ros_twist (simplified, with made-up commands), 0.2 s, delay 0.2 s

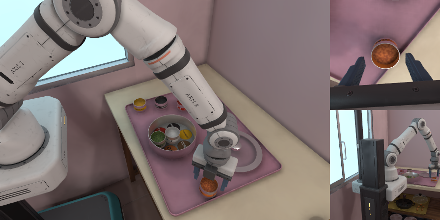R 568 -233 66, -1 0 -100, 69 -72 -1, 72. Base. Camera 340 -521 680, 22 70 -68, 95 -32 -2

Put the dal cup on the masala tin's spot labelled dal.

twist: {linear: {x: 0.002, y: -0.003, z: -0.029}, angular: {x: 0.00, y: 0.00, z: 0.04}}
gripper: {position: 0.050}
cmd_vel: {linear: {x: 0.000, y: 0.000}, angular: {z: 0.00}}
